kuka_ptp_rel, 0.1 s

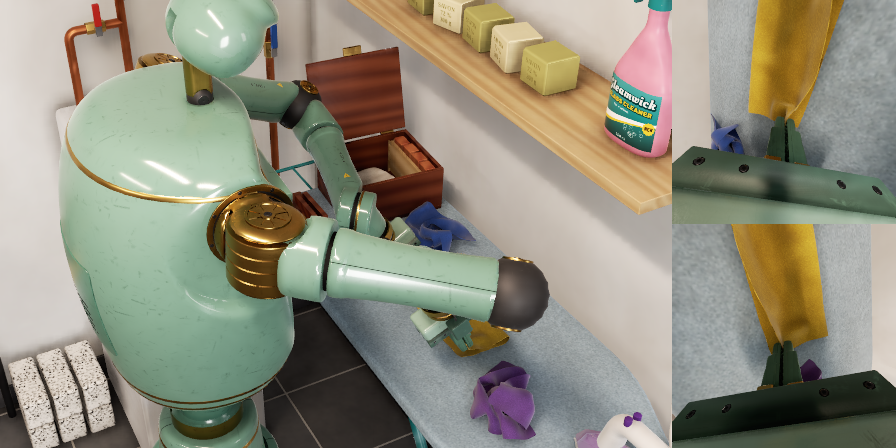R joints 90 37 -125 121 -164 70 -4, 419 -148 907, 43 9 -90, 90 1 43, 2. L joints 70 21 -104 113 60 -101 44, 416 42 907, 52 -1 -85, -85 -2 -52, 2. Torso joints 403. Base. Camera -268 -1173 2016, 33 75 -58, 91 -41 -1

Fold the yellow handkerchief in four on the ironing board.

R: PTP_REL {A1 0.08, A2 0.11, A3 0.02, A4 0.05, A5 0.09, A6 -0.04, A7 -0.08}
R: GRIP(18.5)
L: PTP_REL {A1 0.09, A2 0.02, A3 0.06, A4 0.21, A5 0.22, A6 -0.25, A7 0.14}
L: GRIP(15.8)
